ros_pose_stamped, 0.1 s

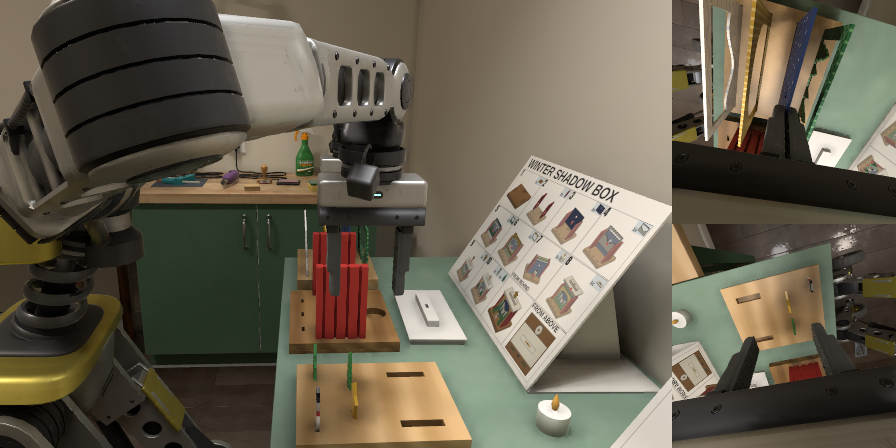R 371 -223 189, 0 0 -100, -100 7 0, 60. L 426 234 137, 0 0 -100, 100 -7 0, 2. Base. Camera 260 -723 409, 14 95 -29, 99 -14 2
right_pose: {position: {x: 0.3713, y: -0.2233, z: 0.1891}, orientation: {x: 0.680, y: -0.733, z: 0.001, w: 0.001}}
right_gripper: {position: 0.0604}
left_pose: {position: {x: 0.4260, y: 0.2343, z: 0.1372}, orientation: {x: 0.731, y: 0.682, z: -0.001, w: 0.000}}
left_gripper: {position: 0.0021}
base: {forward: 0.0000, left: 0.0000, turn_left: 0.000}

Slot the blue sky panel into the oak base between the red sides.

right_pose: {position: {x: 0.3711, y: -0.2234, z: 0.1891}, orientation: {x: 0.680, y: -0.733, z: 0.001, w: 0.002}}
right_gripper: {position: 0.0599}
left_pose: {position: {x: 0.4254, y: 0.2336, z: 0.1742}, orientation: {x: 0.731, y: 0.682, z: -0.001, w: -0.001}}
left_gripper: {position: 0.0000}
base: {forward: -0.0001, left: 0.0000, turn_left: 0.000}
